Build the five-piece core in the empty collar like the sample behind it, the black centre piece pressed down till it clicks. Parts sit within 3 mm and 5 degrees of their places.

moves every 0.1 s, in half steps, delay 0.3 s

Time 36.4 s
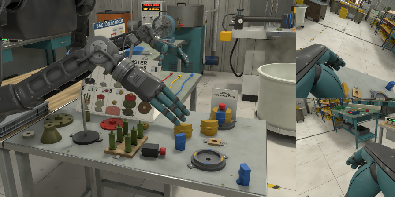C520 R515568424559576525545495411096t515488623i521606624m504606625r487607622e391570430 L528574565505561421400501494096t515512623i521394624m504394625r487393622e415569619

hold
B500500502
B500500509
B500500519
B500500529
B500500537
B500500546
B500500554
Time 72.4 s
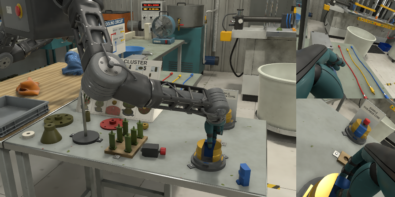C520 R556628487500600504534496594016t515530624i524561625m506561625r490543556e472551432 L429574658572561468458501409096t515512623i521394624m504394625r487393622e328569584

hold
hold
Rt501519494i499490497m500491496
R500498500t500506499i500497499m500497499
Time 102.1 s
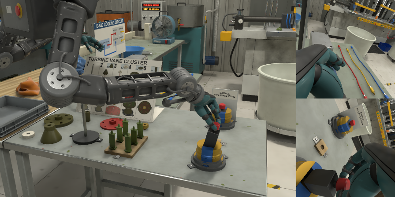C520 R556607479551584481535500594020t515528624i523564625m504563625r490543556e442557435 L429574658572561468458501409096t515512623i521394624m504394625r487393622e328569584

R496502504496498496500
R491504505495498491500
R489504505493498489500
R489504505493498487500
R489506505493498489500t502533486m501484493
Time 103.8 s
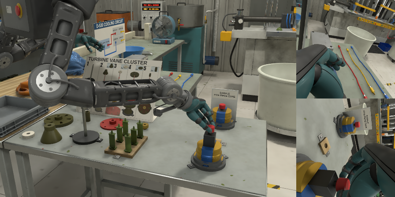C520 R553610481564573476533502594020t515528624i523564625m506563625r490543556e433559439 L429574658572561468458501409096t515512623i521394624m504394625r487393622e328568584

R498538498e504506504
R500532500e506504503
R500524500e504502502
R500518500e504502500
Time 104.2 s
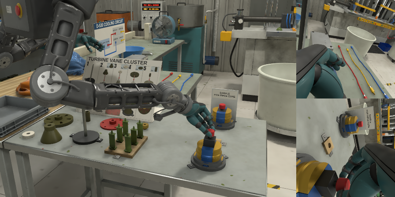C520 R553617481564573476534502594020t515528624i523564625m506563625r490543556e433560440 L429574659572561468458501409096t515512623i521394624m504394625r487393622e328569584

R498514498e502502500
R498514498e502502500
R498518498e504500500
R498520498e506502501
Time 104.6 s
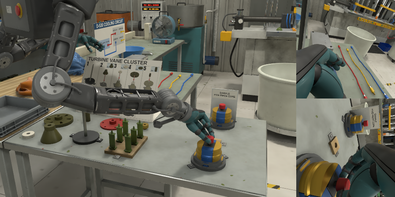C520 R553621481564573476533502594020t515528624i523564625m506563625r490543556e434560440 L429574658572561468458501409096t515512623i521394624m504394625r487393622e328569584

R496522498e504502500
Rt505534486e504502500
hold
R498520496
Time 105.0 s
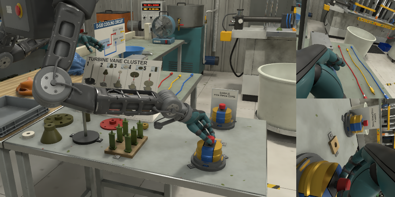C520 R553621481565572476534501594020t513527624i523563625m506562625r490543556e434561441 L429574658572561468458501409096t515512623i521394624m504394625r487393622e328569584

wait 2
Rt502518495i499491498m500492497
R500516496t501500500i500499500m500499500
R500512498t500498500i500502500m500502500
R500502498t501497500i500505500m500504500
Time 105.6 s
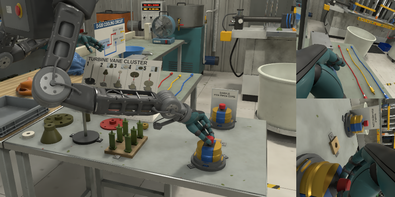C520 R553621481565572476534501594020t513527624i523563625m506562625r490543556e434561441 L429574658572561468458501409096t515512623i521394624m504394625r487393622e328568584

R498494498t501492500i500513501m500512500r500499502
R498486500t502486500i501520500m500517500r500499505
R494478503t501490500i501515500m500513500r500499505
R487472505t501496500i501505500r500499506
